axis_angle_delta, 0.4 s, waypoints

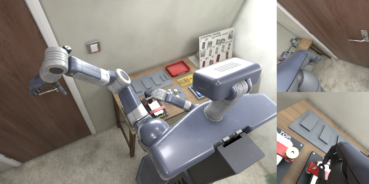R 464 -3 915, 0 -1 -100, 100 -2 0, 6, tips 18 32 106, 18 61 108, 6 44 67, -10 41 60, -22 40 54. L 423 529 1367, 0 0 -100, -59 -80 0, 96, tips 15 12 123, 21 -106 124, 4 -106 125, -13 -107 122, -28 -104 102. Base. Camera -95 392 1919, 53 -29 -80, -44 -90 4

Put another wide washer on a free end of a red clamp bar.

right position: -0.3 1.1 -0.4; rotation: 0.24 0.12 0.96 1.3; gripper: 0.2; thumb: 0.0 0.2 -0.1; index: 0.1 -0.3 -0.2; middle: 0.0 0.1 -0.1; ring: 0.0 0.0 0.0; little: 0.0 0.0 0.0
left position: 0.0 0.0 0.0
base: 0.0 0.0 0.0
